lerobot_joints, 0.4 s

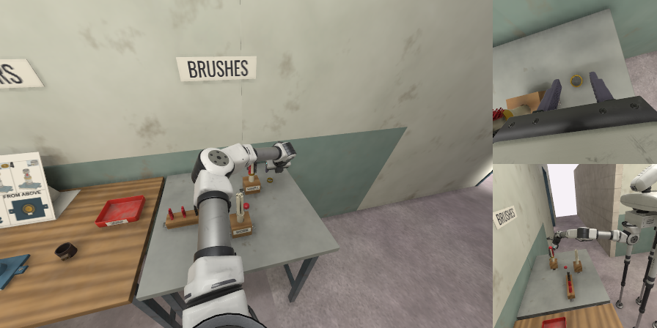R joints -3 104 114 73 104 60 -75, 899 -317 90, 55 -3 -83, -6 -100 0, 54. Torso joints 622. Base. Camera 255 -20 630, 79 -19 -59, -23 -97 0
{"j1.pos": -3.2, "j2.pos": 103.6, "j3.pos": 113.5, "j4.pos": 73.4, "j5.pos": 103.6, "j6.pos": 59.5, "j7.pos": -75.3, "grip.pos": 49, "t1.pos": 622.2, "forward.pos": 0.0, "left.pos": 0.0, "turn_left.pos": 0.0}

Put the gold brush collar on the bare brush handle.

{"j1.pos": -0.6, "j2.pos": 101.0, "j3.pos": 115.7, "j4.pos": 69.5, "j5.pos": 107.0, "j6.pos": 59.6, "j7.pos": -81.2, "grip.pos": 49, "t1.pos": 622.2, "forward.pos": 0.0, "left.pos": 0.0, "turn_left.pos": 0.0}
